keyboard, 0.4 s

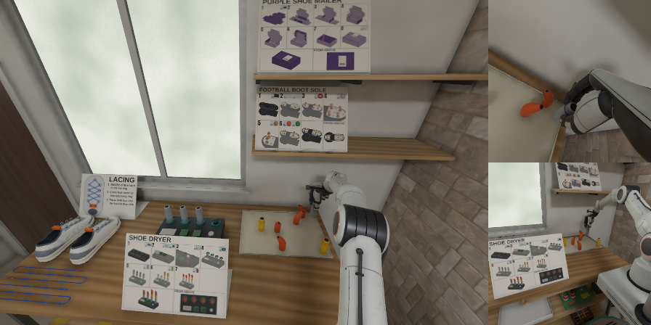R 414 705 814, 0 100 1, 13 -1 99, 28, tips 22 40 176, 33 88 178, 9 91 178, -14 57 85, -30 57 76. Base. Camera 854, 0 46 89, 100 0 0

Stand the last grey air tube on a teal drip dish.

> a56 r43 s60 x15 thumb -1 5 -2 index 0 -1 -1 middle -1 -4 -1 ring -1 1 -4 little -1 1 -3
